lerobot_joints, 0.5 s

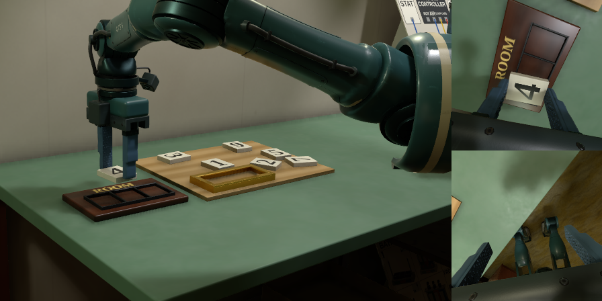R joints 132 10 -100 77 -50 97 -114, 416 4 280, 0 0 -100, 0 -100 0, 110. L joints 35 118 -55 89 114 -75 -69, 243 647 67, -1 -1 -100, -70 -71 1, 55. Torso joints 259. Base. Camera -773 468 385, 96 0 -27, 1 -100 5
{"right_j1.pos": 131.5, "right_j2.pos": 9.5, "right_j3.pos": -99.9, "right_j4.pos": 76.7, "right_j5.pos": -49.6, "right_j6.pos": 97.5, "right_j7.pos": -113.7, "right_grip.pos": 100, "left_j1.pos": 34.6, "left_j2.pos": 117.6, "left_j3.pos": -55.0, "left_j4.pos": 88.8, "left_j5.pos": 114.0, "left_j6.pos": -75.1, "left_j7.pos": -69.1, "left_grip.pos": 50, "t1.pos": 258.8, "forward.pos": 0.0, "left.pos": 0.0, "turn_left.pos": 0.0}

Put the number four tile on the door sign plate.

{"right_j1.pos": 131.6, "right_j2.pos": 9.5, "right_j3.pos": -99.9, "right_j4.pos": 76.7, "right_j5.pos": -49.7, "right_j6.pos": 97.5, "right_j7.pos": -113.7, "right_grip.pos": 100, "left_j1.pos": 37.0, "left_j2.pos": 118.4, "left_j3.pos": -60.3, "left_j4.pos": 88.8, "left_j5.pos": 114.1, "left_j6.pos": -72.7, "left_j7.pos": -77.9, "left_grip.pos": 40, "t1.pos": 258.9, "forward.pos": 0.0, "left.pos": 0.0, "turn_left.pos": 0.0}
